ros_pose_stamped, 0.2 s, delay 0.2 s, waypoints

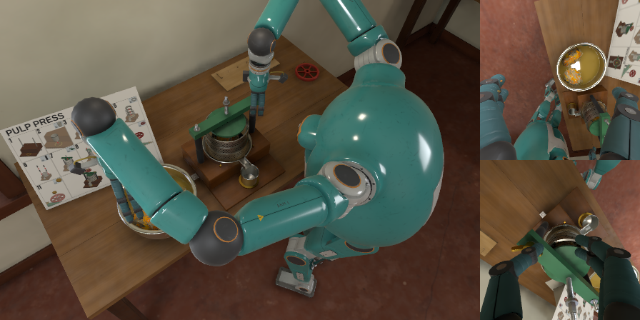R 352 -52 276, 0 1 -100, -39 92 1, 48, tips 0 -34 146, 12 31 146, -12 31 147. L 497 405 392, 0 0 -100, 71 -70 0, 126, tips 0 88 137, 12 -87 139, -12 -87 139. Base. Camera 108 682 1104, 21 -52 -83, -92 -40 2
right_pose: {position: {x: 0.3521, y: -0.0517, z: 0.2764}, orientation: {x: 0.198, y: -0.980, z: -0.005, w: 0.001}}
right_gripper: {position: 0.0484}
right_thumb: {thumb_x: 0.0000, thumb_y: -0.0344, thumb_z: 0.1460}
right_index: {index_x: 0.0115, index_y: 0.0312, index_z: 0.1465}
right_middle: {middle_x: -0.0115, middle_y: 0.0311, middle_z: 0.1465}
left_pose: {position: {x: 0.4975, y: 0.4051, z: 0.3916}, orientation: {x: -0.922, y: -0.386, z: -0.001, w: 0.000}}
left_gripper: {position: 0.1261}
left_thumb: {thumb_x: 0.0000, thumb_y: 0.0880, thumb_z: 0.1372}
left_index: {index_x: 0.0115, index_y: -0.0868, index_z: 0.1391}
left_middle: {middle_x: -0.0115, middle_y: -0.0867, middle_z: 0.1386}
base: {forward: 0.0000, left: 0.0000, turn_left: 0.000}

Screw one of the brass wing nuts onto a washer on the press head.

right_pose: {position: {x: 0.3832, y: -0.0602, z: 0.2756}, orientation: {x: 0.199, y: -0.980, z: -0.007, w: -0.001}}
right_gripper: {position: 0.0432}
right_thumb: {thumb_x: 0.0000, thumb_y: -0.0294, thumb_z: 0.1450}
right_index: {index_x: 0.0115, index_y: 0.0309, index_z: 0.1464}
right_middle: {middle_x: -0.0115, middle_y: 0.0314, middle_z: 0.1464}
left_pose: {position: {x: 0.4978, y: 0.4055, z: 0.3924}, orientation: {x: -0.923, y: -0.386, z: -0.002, w: 0.005}}
left_thumb: {thumb_x: 0.0000, thumb_y: 0.0874, thumb_z: 0.1379}
left_index: {index_x: 0.0115, index_y: -0.0863, index_z: 0.1394}
left_middle: {middle_x: -0.0115, middle_y: -0.0861, middle_z: 0.1383}
base: {forward: -0.0001, left: -0.0003, turn_left: 0.000}
